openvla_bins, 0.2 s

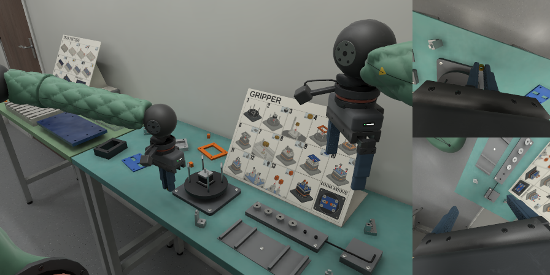R 253 48 605, 5 89 46, -3 -46 89, 110. L -110 140 960, 5 89 46, -78 -25 57, 12. Camera 1487, -5 -89 -46

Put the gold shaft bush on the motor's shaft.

128 128 128 128 128 128 255 143 103 125 128 130 130 1
